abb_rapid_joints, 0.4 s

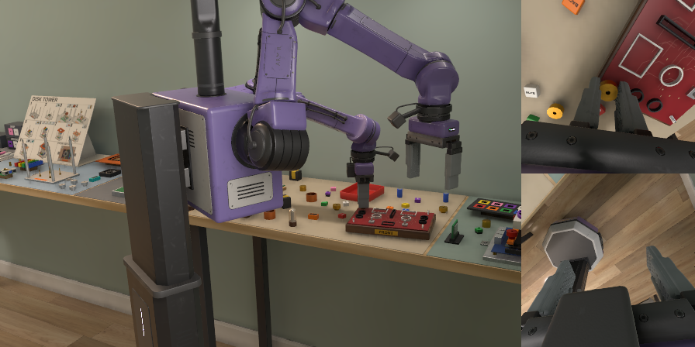R joints 170 -19 -33 126 44 -68 -27, 363 -371 244, 0 0 -100, 0 -100 0, 94. L joints 93 18 73 84 -59 -88 -124, 516 28 49, 0 0 -100, -57 -82 0, 22. Torso joints 722. Base. Camera -508 -1185 600, 48 84 -28, 86 -51 -5
T_ROB_R: MoveAbsJ [169.6,-19.2,-32.7,126.2,44.5,-67.9,-27.0], vmax, fine, tool0;
T_ROB_R: g_MoveTo 94.0;
T_ROB_L: MoveAbsJ [93.5,18.0,72.6,84.4,-58.8,-88.3,-123.5], vmax, fine, tool0;
T_ROB_L: g_MoveTo 22.1;
Set_torso [722.4];
Set_base [0.0,0.0,0.0];

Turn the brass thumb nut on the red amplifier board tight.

T_ROB_R: MoveAbsJ [169.8,-19.3,-32.7,126.1,44.5,-68.3,-26.8], vmax, fine, tool0;
T_ROB_L: MoveAbsJ [94.9,18.1,71.3,84.8,-57.6,-86.7,-113.6], vmax, fine, tool0;
T_ROB_L: g_MoveTo 35.1;
Set_torso [720.6];
Set_base [0.1,0.0,0.0];
